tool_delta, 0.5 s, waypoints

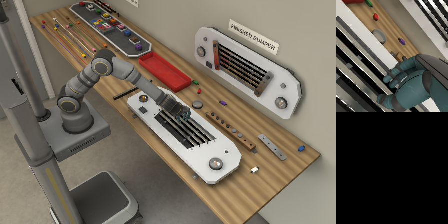R 69 1080 1038, 0 100 1, 77 0 64, 21, tips 13 22 104, 21 55 106, 5 56 106. Base. Camera 1162, 0 70 71, 100 0 0

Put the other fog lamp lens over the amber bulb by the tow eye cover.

R594676482500499531554t500473500i499529500m500528500 B500500500
